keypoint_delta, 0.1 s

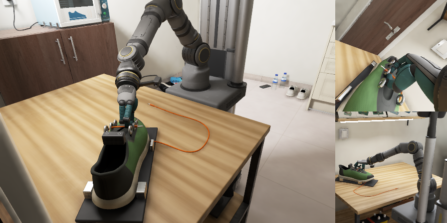R -105 290 438, -2 90 -43, -3 -43 -90, 0, tips 15 31 90, 16 46 91, 6 37 55. Base. Camera 1193, -2 48 87, 100 4 0

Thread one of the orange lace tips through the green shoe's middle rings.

R500500500500502505500498495t500496501i499506500m500501505 B500500500
